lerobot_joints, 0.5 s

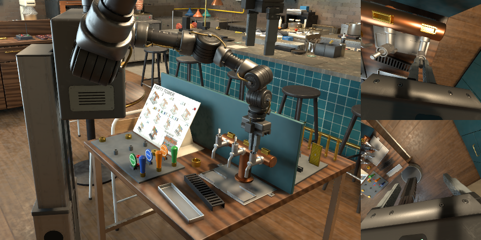R joints -21 146 45 103 -83 51 140, 436 -340 690, 0 0 -100, 0 -100 0, 110. L joints 84 -1 -117 50 -65 12 -7, 622 94 217, 0 0 -100, 47 -88 0, 11. Torso joints 937. Base. Camera 140 -1113 817, 14 92 -36, 99 -15 2
{"right_j1.pos": -21.3, "right_j2.pos": 146.5, "right_j3.pos": 45.0, "right_j4.pos": 103.1, "right_j5.pos": -83.4, "right_j6.pos": 51.3, "right_j7.pos": 139.8, "right_grip.pos": 100, "left_j1.pos": 84.1, "left_j2.pos": -0.7, "left_j3.pos": -116.7, "left_j4.pos": 49.9, "left_j5.pos": -65.2, "left_j6.pos": 12.0, "left_j7.pos": -7.2, "left_grip.pos": 10, "t1.pos": 937.5, "forward.pos": 0.0, "left.pos": 0.0, "turn_left.pos": 0.0}

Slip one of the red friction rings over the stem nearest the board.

{"right_j1.pos": -21.3, "right_j2.pos": 146.4, "right_j3.pos": 45.1, "right_j4.pos": 103.2, "right_j5.pos": -83.4, "right_j6.pos": 51.3, "right_j7.pos": 139.8, "right_grip.pos": 100, "left_j1.pos": 85.8, "left_j2.pos": 0.2, "left_j3.pos": -115.6, "left_j4.pos": 52.5, "left_j5.pos": -66.6, "left_j6.pos": 11.7, "left_j7.pos": -6.3, "left_grip.pos": 20, "t1.pos": 937.5, "forward.pos": -0.1, "left.pos": 0.0, "turn_left.pos": 0.0}
